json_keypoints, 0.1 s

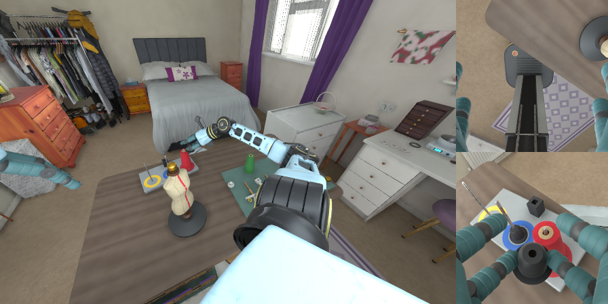R 556 -482 192, 79 28 -54, 21 -96 -19, 40, tips 19 -28 131, 19 28 131, -19 19 130, -19 -19 129. L 452 -15 404, 0 0 -100, 0 -100 0, 112, tips 19 66 131, 19 -66 131, -19 -66 131, -19 66 131. Base. Head -60 39. Camera 107 -66 624, 38 -67 -64, -87 -50 1
{"right": {"points": [460.9, -515.2, 257.4, 550.0, -453.2, 198.2, 562.3, -510.3, 186.8], "thumb": [18.6, -28.0, 130.9], "index": [18.6, 27.7, 130.7], "middle": [-18.6, 19.2, 129.9], "ring": [-18.6, -18.6, 129.4]}, "left": {"points": [452.0, -14.6, 524.4, 452.0, -80.6, 404.5, 452.0, 51.1, 404.3], "thumb": [18.6, 66.1, 131.0], "index": [18.6, -66.1, 131.0], "middle": [-18.6, -66.1, 131.0], "ring": [-18.6, 66.1, 131.0]}, "base": [0.0, 0.0, 0.000], "head": [-1.051, 0.689]}

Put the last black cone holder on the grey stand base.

{"right": {"points": [508.9, -468.2, 264.1, 594.4, -401.8, 204.2, 610.9, -458.7, 194.8], "thumb": [18.6, -28.7, 130.9], "index": [18.6, 28.0, 130.8], "middle": [-18.6, 3.6, 123.9], "ring": [-18.6, -2.4, 122.8]}, "left": {"points": [451.8, -14.4, 524.4, 451.6, -80.5, 404.5, 451.7, 51.2, 404.3]}, "base": [0.1, 0.1, 0.000], "head": [-1.050, 0.690]}
